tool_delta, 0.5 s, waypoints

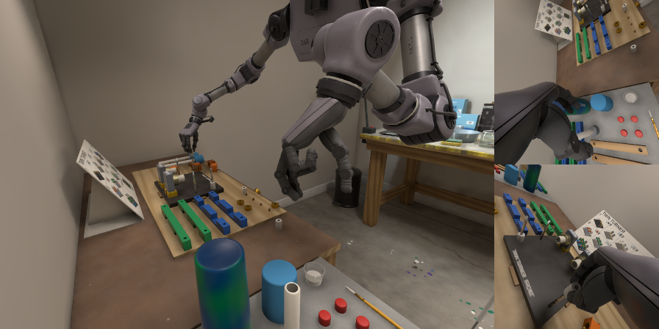R -299 305 1169, -4 100 -6, -47 -7 -88, 12, tips 15 34 124, 22 61 125, 5 60 125, -12 43 56, -28 40 51. L 110 168 356, 16 93 -34, 87 -30 -40, 65, tips 15 -7 125, 24 -86 125, 5 -87 125, -11 -40 66, -27 -37 60. Base. Camera 466, -2 32 95, 100 5 0

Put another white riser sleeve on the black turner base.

R500499510500500500489t502522491i499488496m500488495r500500500l500499501 L499499501499500500501t500500500i500500500m500499500r500500499l500500500 B499500500
